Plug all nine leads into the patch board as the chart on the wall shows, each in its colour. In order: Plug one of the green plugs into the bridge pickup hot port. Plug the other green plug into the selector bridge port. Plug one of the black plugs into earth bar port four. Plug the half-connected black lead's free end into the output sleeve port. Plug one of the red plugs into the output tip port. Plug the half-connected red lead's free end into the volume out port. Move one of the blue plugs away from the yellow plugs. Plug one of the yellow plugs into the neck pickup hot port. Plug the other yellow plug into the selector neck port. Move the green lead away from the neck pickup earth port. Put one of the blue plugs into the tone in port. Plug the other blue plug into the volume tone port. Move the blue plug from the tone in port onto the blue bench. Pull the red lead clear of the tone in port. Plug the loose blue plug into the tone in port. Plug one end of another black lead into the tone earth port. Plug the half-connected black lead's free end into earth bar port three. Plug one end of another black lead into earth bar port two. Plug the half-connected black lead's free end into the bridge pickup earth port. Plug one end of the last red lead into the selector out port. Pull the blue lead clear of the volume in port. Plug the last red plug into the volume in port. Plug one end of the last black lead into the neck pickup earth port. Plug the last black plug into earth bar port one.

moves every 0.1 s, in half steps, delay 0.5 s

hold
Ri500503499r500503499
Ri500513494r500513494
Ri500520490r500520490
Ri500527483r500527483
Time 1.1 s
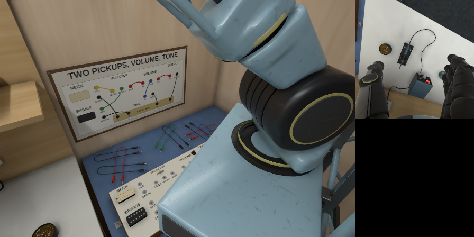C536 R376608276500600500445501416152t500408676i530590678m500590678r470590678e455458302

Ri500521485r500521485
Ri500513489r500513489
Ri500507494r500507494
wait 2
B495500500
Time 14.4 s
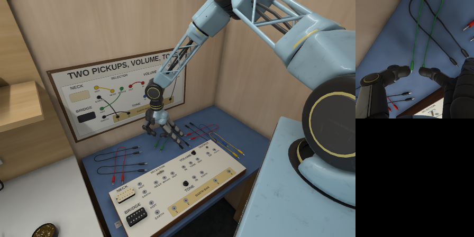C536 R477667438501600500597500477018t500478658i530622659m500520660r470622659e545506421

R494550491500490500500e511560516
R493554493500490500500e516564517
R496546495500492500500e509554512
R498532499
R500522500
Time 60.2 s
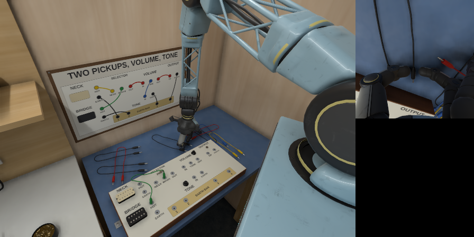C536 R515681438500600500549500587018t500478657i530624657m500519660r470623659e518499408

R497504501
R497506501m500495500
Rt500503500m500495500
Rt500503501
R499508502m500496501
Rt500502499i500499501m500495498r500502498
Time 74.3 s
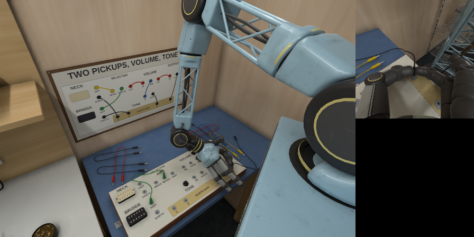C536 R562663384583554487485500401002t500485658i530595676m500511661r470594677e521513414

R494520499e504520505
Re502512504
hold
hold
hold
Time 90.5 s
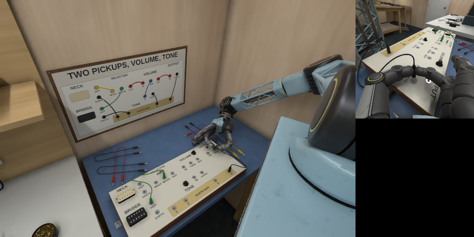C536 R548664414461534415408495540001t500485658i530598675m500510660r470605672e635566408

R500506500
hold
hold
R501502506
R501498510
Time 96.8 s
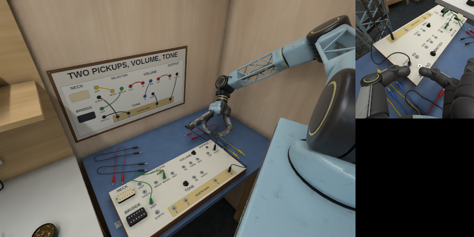C536 R546655429480568430403495523019t500478658i530624657m500520660r470625657e625534416

R466498528531476500500
R469498528529474502500e456452506
R469498528529474502500e456448503
R466500528530474505500e461456502
R467506527530474505500e471470501
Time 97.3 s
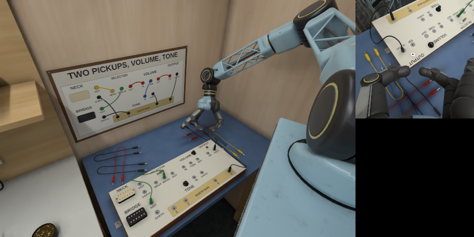C536 R538655437497585447400496499019t500478658i530624657m500520660r470625657e612522420

R470516526529474506500e476480501
R470528526530476509500
R474540524527476510500
R479544518525476509500
R485538512521480508500
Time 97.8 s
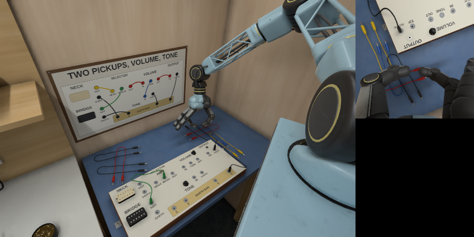C536 R530655445504596471403497475019t500478658i530624657m500520660r470625657e602512421

R490524508515486507500
R495512504
hold
hold
hold
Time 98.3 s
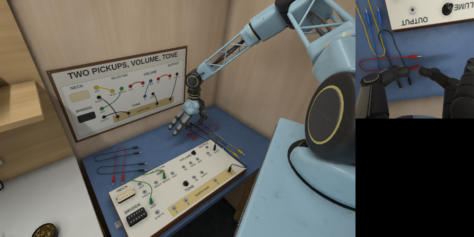C536 R523664452501600495411498454019t500478658i530624657m500520660r470625657e596512423

hold
hold
R499514497t500504500m500497500
R496530495t500505500m500495500
R496540495
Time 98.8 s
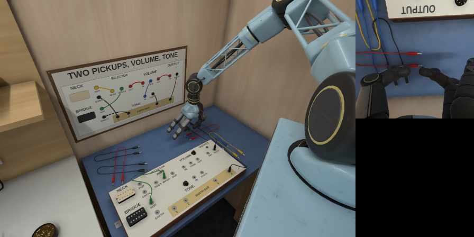C536 R522667452499600499413498450019t500478658i530624657m500520660r470625657e595512423

R497540498t500504500m500496500
R500538500t500500499m500498499
R502534501t500506496i500498502m500489494r500495504
R500526500t500502500i500500499m500499500r500501500
R499518497t500503499i500499500m500495498r500499501
R500510500t500508496i500496503m500489494r500494505e504510500
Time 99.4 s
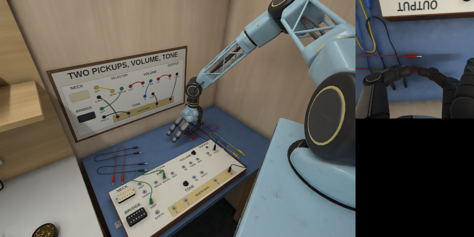C536 R521674452499600499413498450009t500482658i530624657m500515660r470625657e593517424

R496504502t500499501i500503497m500503502r500501499
R484502514t500498502i500503497
R467500527i500506495
R458500533
R461498532
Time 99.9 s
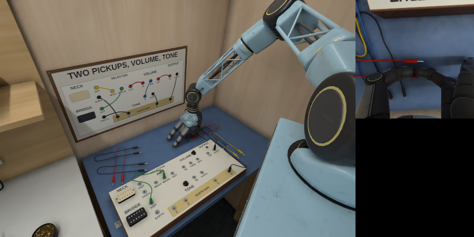C536 R521680452499600499413498450000t500487656i530618663m500507656r470622659e592522425

R478492520i500505496
R493486503i500504496
R502488497
R503494499
hold
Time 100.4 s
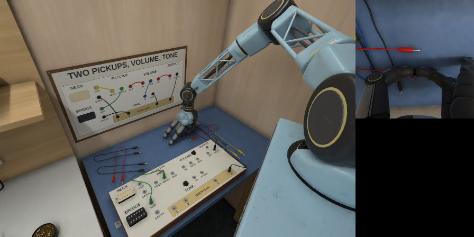C536 R514680458499600499413498450004t500485658i530621661m500512660r470624657e587526426

hold
R500496500
R498482499t500496500m500504500
R497466501t500493500m500507500
R493456503
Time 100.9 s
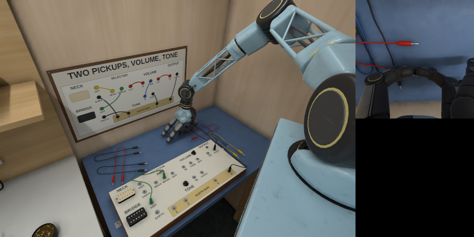C536 R513678459499600499413498450004t500485658i530624657m500512660r470624657e587525426

R490456508
R488464511
R488474511
R492486505
R497494501
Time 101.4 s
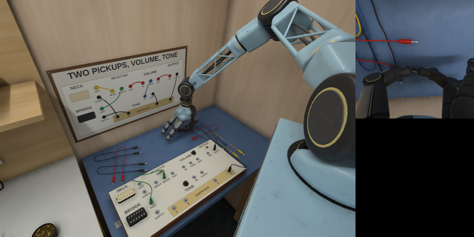C536 R513674459499600499413499450013t500481658i530625657m500517660r470624657e587522426

hold
R500500500
hold
R500500500500496500500
R500500500500490500500
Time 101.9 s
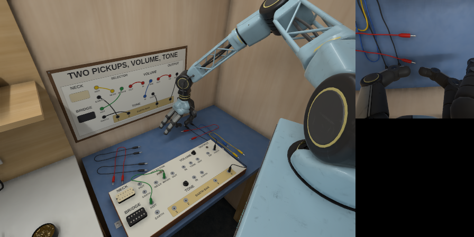C536 R510667461499600499413498450018t500478658i530625657m500519660r470624657e587518425

R502500501500480500500e512508500
R503500502500470500500
R505500503500464500500
R505500503500460500500
R507500504500460500500
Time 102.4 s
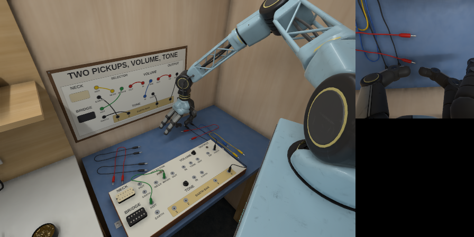C536 R510667461499600499415498447018t500478658i530625657m500519660r470624657e587518425

R507500504500462500500
R506500506502462501500
R504500505503460499500
R505500503501460498500
R505498503500462500500e514512500
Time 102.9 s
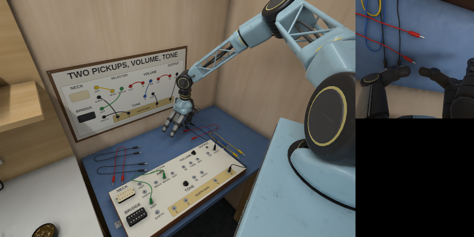C536 R512667462499600498436498423018t500478658i530625657m500519660r470624657e590520425

R507500504500462500500
R508500505500462500500
R505500503500462500500
R505498503500462500500
R507500504502460501500
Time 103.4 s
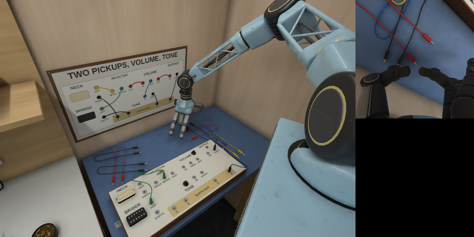C536 R513667463500600499467499405018t500478658i530625657m500519660r470624657e593522425

R507500504502460501500
R507500504501462498500
R507500504501462498500
R505500503500462500500
R505502503500462500500
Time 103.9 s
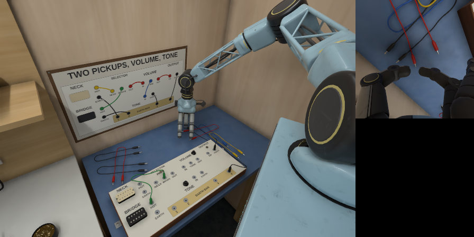C536 R515667464500600499503499400018t500478658i530625657m500519660r470624657e596524425

R503502502502466501500
R500502500502476501500e510512499
R500500500500486500500
R502500501500494500500
hold
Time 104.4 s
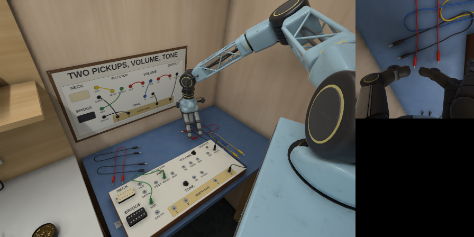C536 R516667465500600500537499407018t500478658i530625657m500519660r470624657e597526425

hold
hold
R498516496500504500500
R495532492500510500500
R495548492500512500500
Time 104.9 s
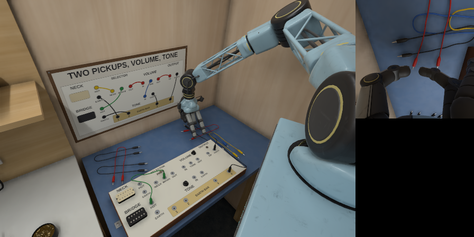C536 R516667466500600500549500413018t500478658i530625657m500519660r470624657e599527424

R496550495500512500500
R499546494
R500534500
R501518498
R503506499
R508500503
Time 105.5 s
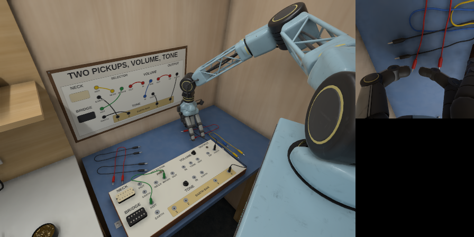C536 R516674464500600500543500410018t500478658i530625657m500519660r470624657e596533425

R514500504
R517500503
R515500502
R504500500
R494500499
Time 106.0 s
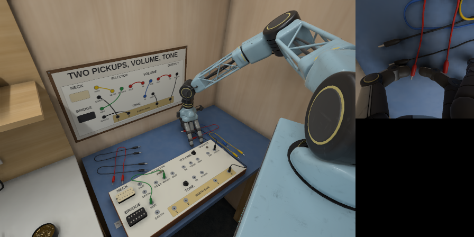C536 R516680464500600500541500409018t500478658i530625657m500519660r470624657e595536426

R490502496
R496504500
hold
R500502500
Rm500501501
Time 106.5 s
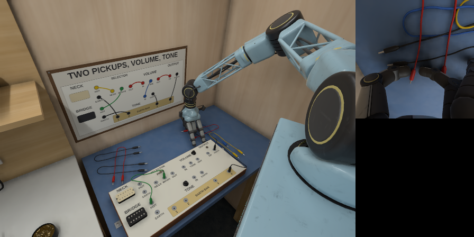C536 R519681465500600500541500409018t500478658i530625657m500519660r470624657e597535425

hold
Rt500502501m500499501
Rt500505501m500496501
R500504500
Rt500504500m500495500
Rt500504500m500495500
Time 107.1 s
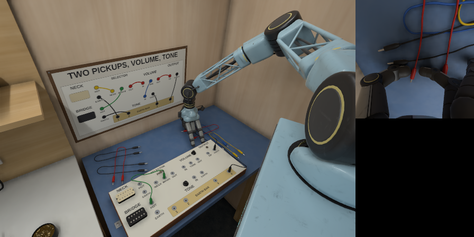C536 R518681465500600500541500409017t500479657i530625657m500519660r470624657e596536426

R501504498m500495500
Rt500501499i500499501m500496498
Rt500507495i500495505m500486492r500495504
Rt500514490i500493506m500477484r500493506
Rt500516490i500493506m500475483r500492506
Rt500517490i500492506m500475483r500492506
